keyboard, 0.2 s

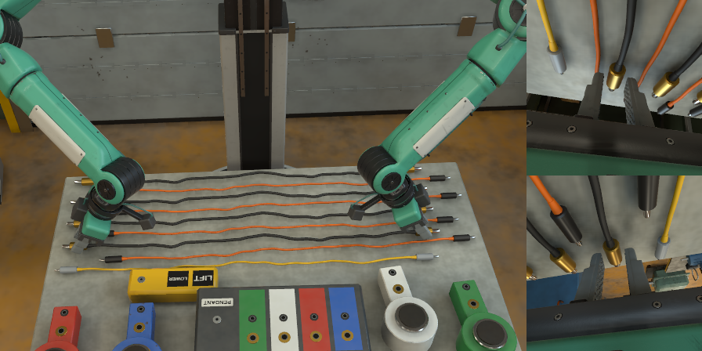R -378 1083 825, -53 85 -3, 5 0 -100, 25. L 330 1083 861, 53 85 2, -5 1 100, 25. Base. Camera 1108, 0 73 68, 100 0 0

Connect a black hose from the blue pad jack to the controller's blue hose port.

R> f4 L> f4
